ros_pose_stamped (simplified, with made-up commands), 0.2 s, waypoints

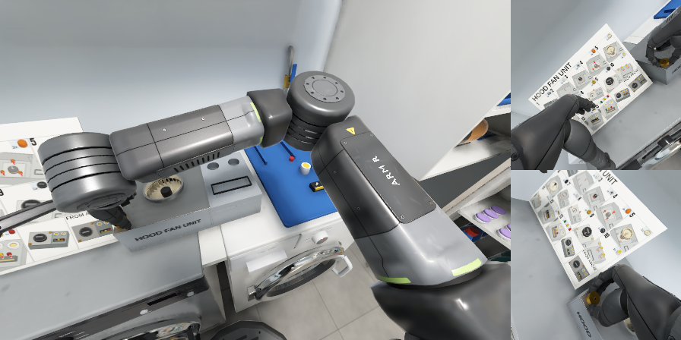R 416 160 108, 0 1 -100, 86 52 0, 16, tips 11 32 123, 24 62 125, 7 63 125, -10 43 56, -22 42 51. L 332 422 204, 0 0 -100, -100 9 0, 96, tips 15 12 123, 21 -106 124, 4 -106 125, -13 -107 122, -28 -104 102. Base. Head -20 35. Camera 143 -27 443, 68 -28 -67, -34 -94 5
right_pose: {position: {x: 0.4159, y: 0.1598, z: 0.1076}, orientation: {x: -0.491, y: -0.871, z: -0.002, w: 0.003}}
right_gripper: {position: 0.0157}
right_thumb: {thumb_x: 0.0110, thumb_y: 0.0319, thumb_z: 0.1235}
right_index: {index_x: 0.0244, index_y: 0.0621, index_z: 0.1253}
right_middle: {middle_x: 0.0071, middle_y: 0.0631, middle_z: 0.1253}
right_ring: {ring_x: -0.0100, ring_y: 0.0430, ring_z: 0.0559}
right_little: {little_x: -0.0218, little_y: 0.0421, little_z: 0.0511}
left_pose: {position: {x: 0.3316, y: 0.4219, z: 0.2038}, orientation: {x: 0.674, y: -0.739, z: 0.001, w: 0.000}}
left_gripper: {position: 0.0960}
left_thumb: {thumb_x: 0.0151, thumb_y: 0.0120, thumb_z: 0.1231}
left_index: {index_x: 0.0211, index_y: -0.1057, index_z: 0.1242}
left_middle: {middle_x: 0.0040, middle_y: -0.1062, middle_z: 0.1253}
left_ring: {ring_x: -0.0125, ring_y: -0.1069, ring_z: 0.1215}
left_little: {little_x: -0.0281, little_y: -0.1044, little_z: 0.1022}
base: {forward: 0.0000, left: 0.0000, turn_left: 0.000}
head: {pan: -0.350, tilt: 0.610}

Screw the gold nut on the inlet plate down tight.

right_pose: {position: {x: 0.4154, y: 0.1602, z: 0.1075}, orientation: {x: -0.523, y: -0.852, z: 0.001, w: 0.003}}
right_gripper: {position: 0.0010}
right_thumb: {thumb_x: 0.0215, thumb_y: 0.0554, thumb_z: 0.1150}
right_index: {index_x: 0.0214, index_y: 0.0492, index_z: 0.1213}
right_middle: {middle_x: 0.0060, middle_y: 0.0500, middle_z: 0.1193}
right_ring: {ring_x: -0.0100, ring_y: 0.0427, ring_z: 0.0559}
right_little: {little_x: -0.0212, little_y: 0.0413, little_z: 0.0519}
left_pose: {position: {x: 0.3315, y: 0.4217, z: 0.2039}, orientation: {x: 0.674, y: -0.739, z: 0.001, w: 0.000}}
